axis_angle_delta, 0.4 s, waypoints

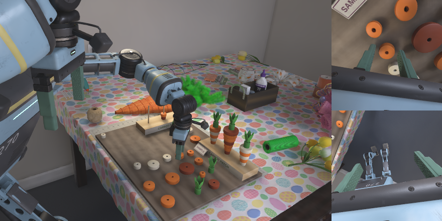R 378 -210 454, 0 0 -100, 0 -100 0, 110. L 583 275 36, 0 -1 -100, -15 -99 1, 47. Base. Camera 610 -663 704, -9 88 -46, 99 12 5

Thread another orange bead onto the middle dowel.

right position: 0.0 0.0 0.0
left position: 0.0 0.0 -0.6; rotation: 0.04 -0.98 0.20 0.1
base: 0.0 0.0 0.0
